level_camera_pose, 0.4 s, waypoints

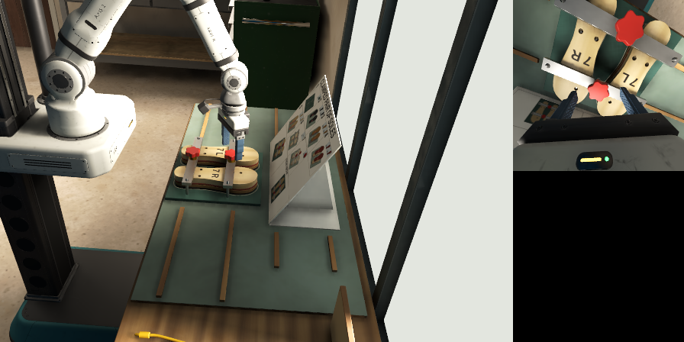R -31 697 1105, 0 100 0, -46 0 89, 80. Base. Camera 811, 3 57 82, 100 -6 0
R492674526500600500454500589080 B500500500

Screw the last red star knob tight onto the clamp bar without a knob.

R492658526
